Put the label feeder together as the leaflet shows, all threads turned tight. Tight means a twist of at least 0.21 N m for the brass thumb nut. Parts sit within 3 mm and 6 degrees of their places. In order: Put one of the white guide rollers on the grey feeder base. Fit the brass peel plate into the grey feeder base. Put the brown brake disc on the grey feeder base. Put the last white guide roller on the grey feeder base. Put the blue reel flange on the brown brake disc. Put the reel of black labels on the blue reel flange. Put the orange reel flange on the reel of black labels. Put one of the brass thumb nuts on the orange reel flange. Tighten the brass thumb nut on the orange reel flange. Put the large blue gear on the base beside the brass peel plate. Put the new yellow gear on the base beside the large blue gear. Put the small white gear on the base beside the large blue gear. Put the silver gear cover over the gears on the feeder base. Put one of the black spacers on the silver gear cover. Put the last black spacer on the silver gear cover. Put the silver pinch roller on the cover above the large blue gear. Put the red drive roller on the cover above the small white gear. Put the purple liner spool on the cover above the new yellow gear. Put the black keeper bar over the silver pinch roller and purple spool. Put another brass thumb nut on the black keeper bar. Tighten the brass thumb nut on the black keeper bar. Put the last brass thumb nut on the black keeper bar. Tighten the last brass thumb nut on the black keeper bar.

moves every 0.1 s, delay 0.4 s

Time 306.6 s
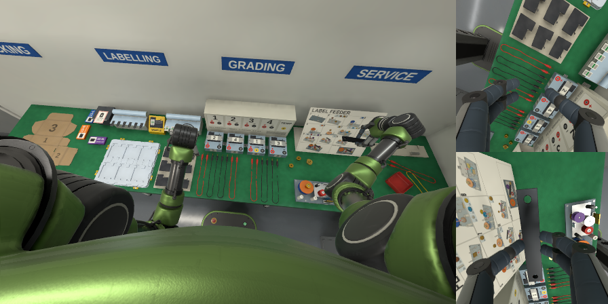C565 R672683349501600500481500402021t500481645i512519646m488519646e605637274 L467676336500600500474500596038t500528645i512473647m488473647e452654242

hold
hold
hold
hold
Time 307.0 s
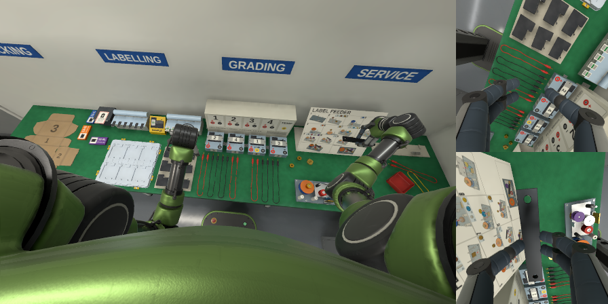C565 R671684350499600500481500402021t500481645i512519646m488519646e601637276 L466675337499600500473500596038t500528645i512473647m488473647e448654244

hold
hold
hold
hold
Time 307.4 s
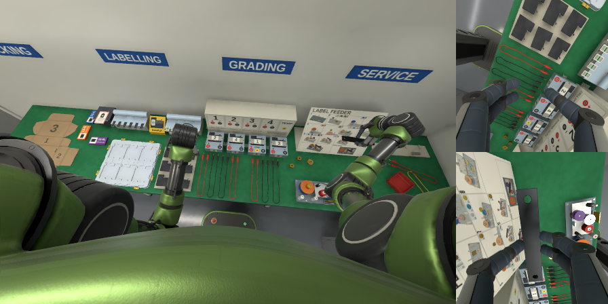C565 R672683349500600500481500402021t500481645i512519646m488519646e604637275 L467675336500600500473500596038t500528645i512473647m488473647e450654243

R494508487500502500500
R489518475500504500500
R485530461500506500500
R483534456500507500500
